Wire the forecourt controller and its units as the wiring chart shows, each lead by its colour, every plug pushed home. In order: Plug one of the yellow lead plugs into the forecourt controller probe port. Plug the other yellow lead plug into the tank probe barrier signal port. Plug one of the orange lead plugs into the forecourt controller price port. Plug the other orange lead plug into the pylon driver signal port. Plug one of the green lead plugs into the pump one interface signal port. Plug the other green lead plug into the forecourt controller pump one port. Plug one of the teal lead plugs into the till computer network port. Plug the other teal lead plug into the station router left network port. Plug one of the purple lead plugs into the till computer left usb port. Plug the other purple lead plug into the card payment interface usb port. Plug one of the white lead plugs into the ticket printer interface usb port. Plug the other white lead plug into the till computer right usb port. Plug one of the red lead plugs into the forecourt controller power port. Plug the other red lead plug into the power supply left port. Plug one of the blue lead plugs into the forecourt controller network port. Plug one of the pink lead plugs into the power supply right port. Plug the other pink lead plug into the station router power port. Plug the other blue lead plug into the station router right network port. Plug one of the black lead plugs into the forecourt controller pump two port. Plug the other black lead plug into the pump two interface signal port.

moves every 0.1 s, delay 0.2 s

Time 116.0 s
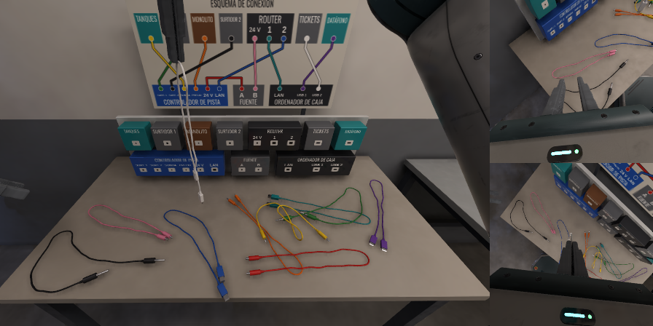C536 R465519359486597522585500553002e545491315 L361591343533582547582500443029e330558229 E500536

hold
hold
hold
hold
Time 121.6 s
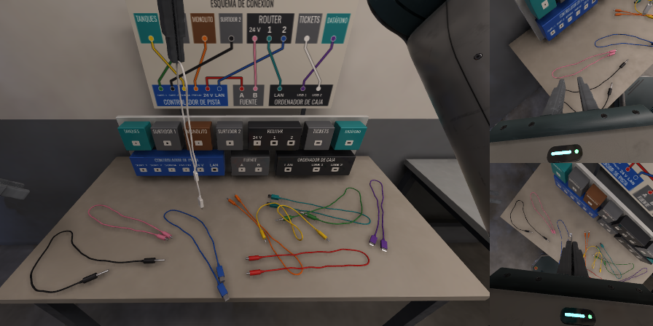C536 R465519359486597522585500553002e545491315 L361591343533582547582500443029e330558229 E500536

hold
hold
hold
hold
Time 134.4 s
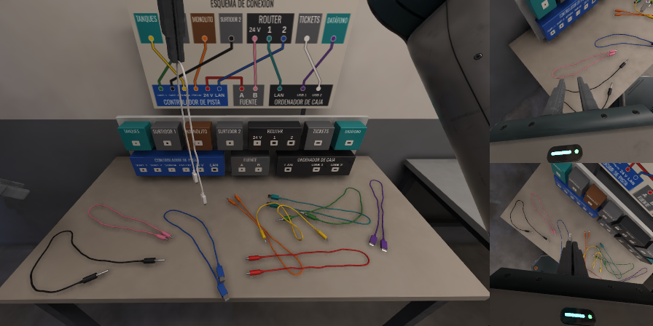C536 R465519359486597522585500553002e545491315 L361591343533582547582500443029e330558229 E500536

hold
hold
hold
hold
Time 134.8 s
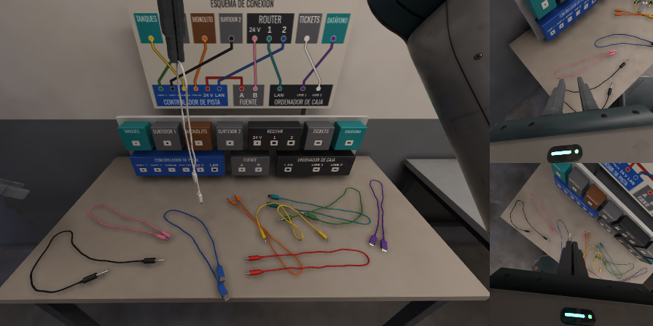C536 R465519359486597522585500553002e545491315 L361591343533582547582500443029e330558229 E500536

hold
hold
hold
hold
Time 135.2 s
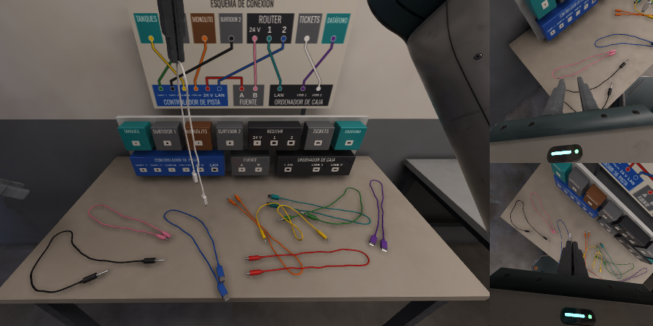C536 R465519359486597522585500553002e545491315 L361591343533582547582500443029e330558229 E500536

hold
hold
hold
hold
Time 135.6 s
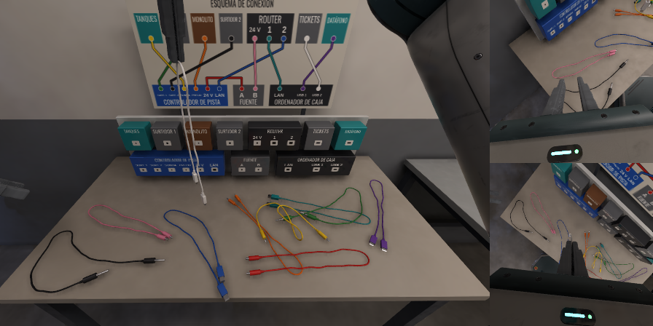C536 R465519359486597522585500553002e545491315 L361591343533582547582500443029e330558229 E500536

hold
hold
hold
hold
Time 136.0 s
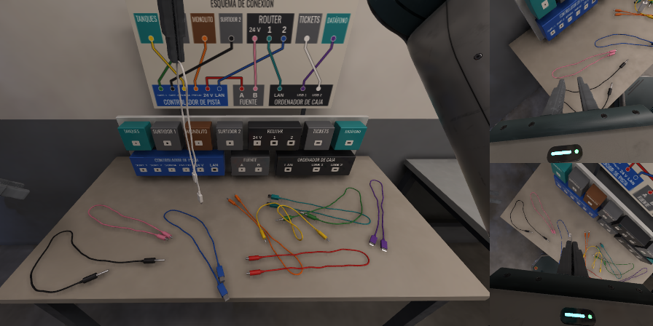C536 R465519359486597522585500553002e545491315 L361591343533582547582500443029e330558229 E500536

hold
hold
hold
hold
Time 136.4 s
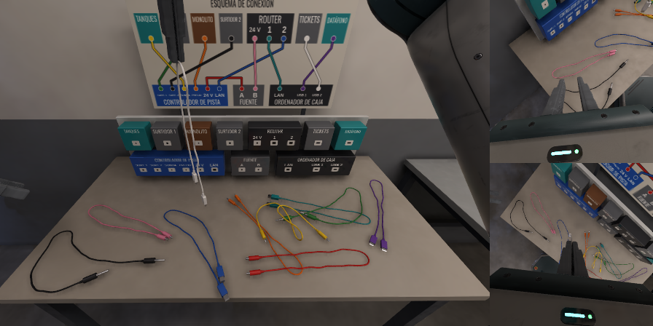C536 R465519359486597522585500553002e545491315 L361591343533582547582500443029e330558229 E500536

hold
hold
hold
R505500500
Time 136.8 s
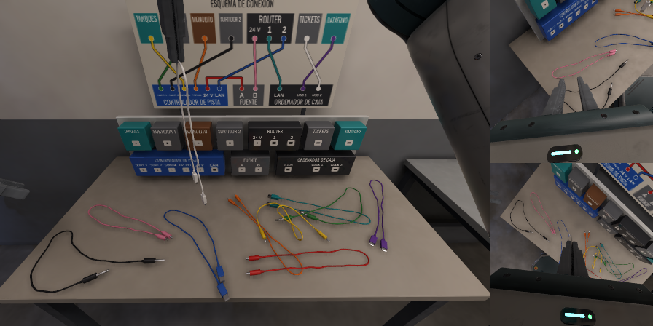C536 R465519359486597522585500553002e545491315 L361591343533582547582500443029e330558229 E500536

R509500502
R515501505
R521501508500499500500
R527502510500498500500
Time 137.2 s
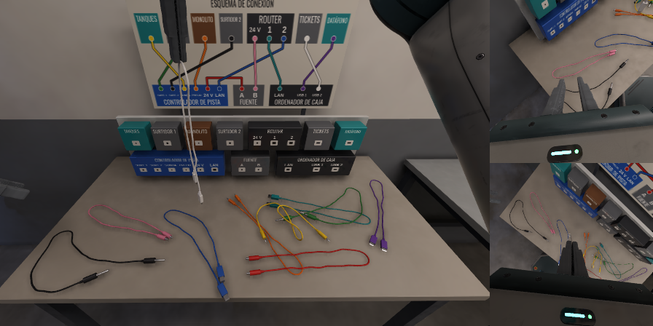C536 R467519360486597522585500553002e547492316 L361591343533582547582500443029e330558229 E500536

R533502512
R539503515500498500500e532505505
R544503518500498500500
R550504520500497500500
